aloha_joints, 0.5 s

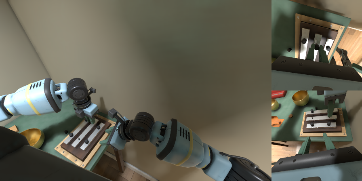R joints 66 1 -77 97 60 -57 -8, 322 228 961, -6 74 -67, 100 7 0, 44. L joints 66 69 -63 116 75 -88 37, 389 358 933, 0 0 -100, -13 -99 0, 15. Torso joints 494. Base. Camera 125 27 1428, 73 24 -64, 32 -95 0
[1.149, 1.196, -1.099, 2.019, 1.311, -1.538, 0.637, 0.14, 1.156, 0.011, -1.340, 1.690, 1.050, -0.988, -0.147, 0.40, 0.494, 0.000, 0.000, 0.000]

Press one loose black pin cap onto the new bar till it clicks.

[1.131, 1.190, -1.108, 2.007, 1.291, -1.517, 0.634, 0.00, 1.157, 0.011, -1.339, 1.690, 1.050, -0.988, -0.147, 0.40, 0.494, 0.000, 0.000, 0.000]
